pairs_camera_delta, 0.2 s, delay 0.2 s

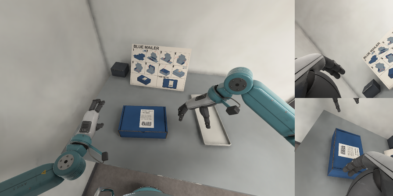R 193 98 496, 11 84 53, -84 -21 50, 94, tips 15 -8 124, 21 101 125, 4 103 126. L -205 71 533, 1 -14 99, -5 99 14, 91, tips 15 6 125, 22 -100 125, 4 -100 126. Base. Head 0 48. Camera 645, 0 -67 -74

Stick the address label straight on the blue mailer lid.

R: position x=+6 y=+2 z=-7 rotation rx=-0.3 ry=+0.0 rz=-0.1 grip=+2 thumb thumb_x=+0 thumb_y=-5 thumb_z=-1 index index_x=+0 index_y=+5 index_z=-1 middle middle_x=+0 middle_y=+3 middle_z=-1 | L: position x=+0 y=+0 z=+1 rotation rx=+0.1 ry=-0.1 rz=+0.0 grip=+5 thumb thumb_x=+0 thumb_y=+7 thumb_z=-2 index index_x=+0 index_y=-6 index_z=-1 middle middle_x=+0 middle_y=-6 middle_z=+0 | base forward=+0 left=+0 turn_left=+0.0
